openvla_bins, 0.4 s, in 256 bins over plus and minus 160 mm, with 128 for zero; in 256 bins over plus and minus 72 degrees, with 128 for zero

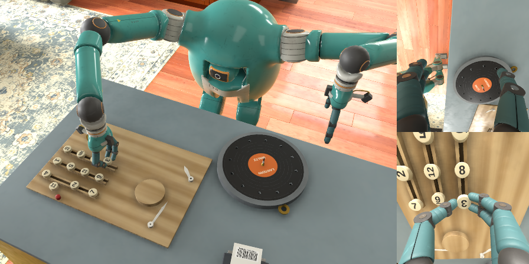R -299 92 1156, 0 66 76, 39 -69 60, 18, tips 0 -18 145, 12 18 146, -12 17 146. L 405 -34 1092, 0 66 75, -30 72 -63, 126, tips 0 75 145, 12 -74 147, -12 -74 146. Base. Camera 986, 0 -66 -75

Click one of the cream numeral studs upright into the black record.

128 108 104 128 128 128 7 128 128 128 128 128 128 128 128 128 128 128 128 128 128 128 255 128 128 128 128 128 128 128 128 128 128 128 128
